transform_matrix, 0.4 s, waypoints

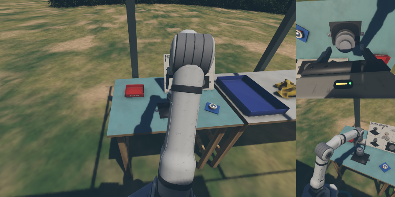R 503 -355 203, -1 0 -100, 34 94 -1, 90. Camera -2 109 668, 67 -37 -65, -48 -88 0
matrix: -0.941 0.338 -0.008 0.503 0.338 0.941 -0.005 -0.355 0.006 -0.007 -1.000 0.203; gripper: 0.090

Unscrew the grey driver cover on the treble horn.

matrix: -0.942 0.335 -0.006 0.502 0.335 0.942 -0.006 -0.357 0.003 -0.007 -1.000 0.150; gripper: 0.088
